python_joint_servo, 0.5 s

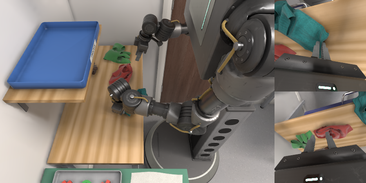R joints -18 17 -19 132 31 -93 -7, 325 -270 871, 30 0 -95, -1 100 0, 36. L joints 2 -9 -17 91 -29 -93 24, 394 33 780, 2 -14 -99, 38 92 -12, 7. Torso joints 866. Base. Camera 293 516 1557, 3 -61 -79, -100 -2 -2
right.servo_j([-0.320, 0.295, -0.333, 2.307, 0.549, -1.630, -0.114])
right.gripper.move(0.036)
left.servo_j([0.039, -0.166, -0.298, 1.584, -0.514, -1.616, 0.427])
left.gripper.move(0.007)
torso.move(0.866)
base.move(0.000, 0.000, 0.000)

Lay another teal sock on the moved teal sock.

right.servo_j([-0.319, 0.299, -0.336, 2.310, 0.543, -1.633, -0.104])
left.servo_j([0.063, -0.100, -0.531, 1.636, 0.496, -1.650, -0.349])
left.gripper.move(0.008)
